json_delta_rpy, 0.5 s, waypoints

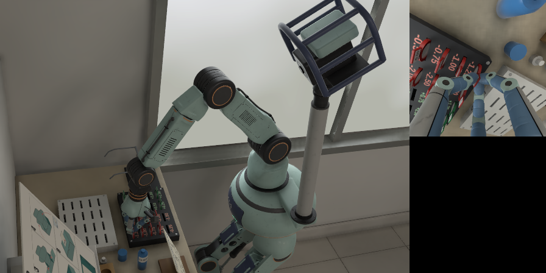R 466 90 60, 7 1 -100, 100 -1 7, 0, tips 0 -8 146, 6 5 145, -5 5 144. Base. Camera 751 1260 1383, -31 -74 -60, -95 30 12

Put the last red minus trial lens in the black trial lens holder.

{"arm": {"position": {"x": 3.3, "y": 0.0, "z": 7.0}, "rotation": {"roll": 0.1, "pitch": 0.4, "yaw": 0.7}, "grip": 0.26, "thumb": {"thumb_x": 0.0, "thumb_y": -27.6, "thumb_z": 0.0}, "index": {"index_x": 22.1, "index_y": 11.7, "index_z": 1.0}, "middle": {"middle_x": -22.2, "middle_y": 11.4, "middle_z": 2.0}}, "base": {"forward": 0.6, "left": 0.5, "turn_left": 0.0}}
